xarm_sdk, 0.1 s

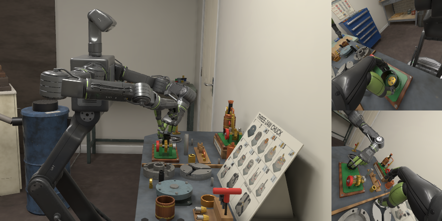R 364 -337 202, 27 30 -91, 61 68 41, 59, tips 15 10 125, 24 84 126, 7 84 125, -10 40 66, -21 39 60. L 359 -80 76, -19 15 -97, 54 84 2, 52, tips 16 -12 124, 24 -78 125, 6 -78 125, -10 -43 56, -22 -42 51. Base. Camera 305 -1729 546, 3 98 -21, 100 -3 3
right.set_servo_cartesian([364.1, -337.3, 202.0, 156.1, -0.1, 138.3])
right.set_gripper_position(526)
right.move_thumb(15.5, 9.6, 124.8)
right.move_index(24.0, 84.0, 125.6)
right.move_middle(6.7, 84.1, 125.2)
right.move_ring(-9.7, 40.4, 66.1)
right.move_little(-21.4, 39.2, 59.9)
left.set_servo_cartesian([359.4, -80.4, 75.6, 178.6, -14.1, 147.5])
left.set_gripper_position(458)
left.move_thumb(15.8, -11.5, 124.4)
left.move_index(24.0, -78.0, 125.4)
left.move_middle(6.3, -78.5, 124.9)
left.move_ring(-10.3, -43.0, 55.8)
left.move_little(-22.1, -42.3, 50.8)
base.move(0.0, 0.0, 0.0)

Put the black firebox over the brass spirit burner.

right.set_servo_cartesian([364.2, -337.6, 201.9, 156.1, 0.0, 138.3])
right.set_gripper_position(524)
right.move_thumb(15.5, 9.8, 124.8)
right.move_index(24.1, 84.5, 125.6)
right.move_middle(6.7, 84.7, 125.2)
right.move_ring(-9.8, 40.4, 65.6)
right.move_little(-21.2, 39.2, 59.9)
left.set_servo_cartesian([359.5, -80.5, 66.5, 178.7, -13.8, 147.5])
left.set_gripper_position(326)
left.move_thumb(16.9, -23.7, 123.4)
left.move_index(23.7, -71.9, 124.2)
left.move_middle(6.3, -73.3, 123.9)
left.move_ring(-10.6, -42.5, 55.7)
left.move_little(-21.4, -41.5, 51.5)
base.move(0.1, -0.2, 0.0)
